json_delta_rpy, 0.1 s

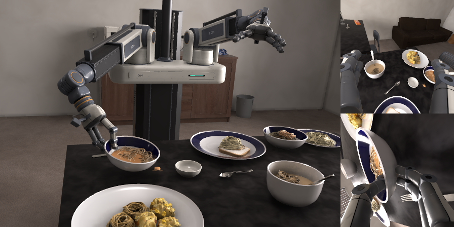R 702 -346 75, 45 49 -75, -50 -56 -66, 0, tips 0 -12 145, 12 3 145, -12 3 145. L 697 129 413, 85 -44 -29, -44 -89 9, 126, tips 0 75 145, 12 -74 147, -12 -74 147. Camera 1662 -425 483, -92 26 -29, 25 97 5

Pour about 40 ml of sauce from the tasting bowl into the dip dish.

{"right": {"position": {"x": -2.6, "y": 11.8, "z": 5.2}, "rotation": {"roll": -0.8, "pitch": 0.8, "yaw": 0.0}}}
